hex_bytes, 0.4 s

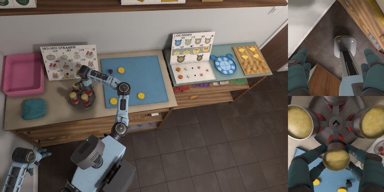R -247 1455 759, 0 100 0, -63 0 77, 34, tips 19 -25 130, 19 26 131, -19 25 131, -19 -24 130. L -426 1259 159, 0 100 0, 56 0 83, 112, tips 19 66 131, 19 -66 131, -19 -66 131, -19 66 131. Base. Camera 1607, 12 89 43, 99 -14 0

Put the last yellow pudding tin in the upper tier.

808805863800800800D2C800800800800800800800800800800800800800800800800800800000800800800800800800800800800800800800800800800
